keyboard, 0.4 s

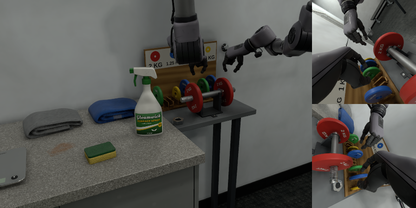R 348 350 1317, -5 91 40, -95 -16 25, 15, tips 15 25 125, 22 68 125, 5 43 74, -11 40 66, -27 38 60. L 186 351 1307, 1 91 41, -92 17 -35, 15, tips 15 -25 124, 22 -68 126, 5 -44 74, -11 -40 66, -27 -38 60. Base. Camera 529, -2 36 93, 100 5 0

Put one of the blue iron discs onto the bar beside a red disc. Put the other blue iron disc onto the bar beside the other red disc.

B 16 -14 2.4
